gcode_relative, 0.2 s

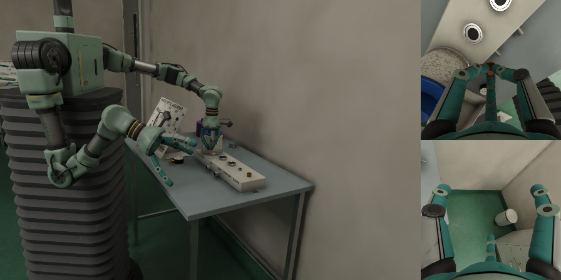R 496 -275 239, 88 -12 -46, -11 -99 5, 142, tips 0 -82 147, 71 41 147, -71 41 147. L 564 221 124, 0 -3 -100, 24 -97 3, 7, tips 0 10 146, 10 -6 147, -11 -6 146. Base. Camera 591 -1076 547, -2 96 -29, 100 4 5

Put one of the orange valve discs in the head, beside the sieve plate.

T2 G91 G1 X30.2 Y9.0 Z-5.5 A-1.5 B-0.5 C7.2 S0.0
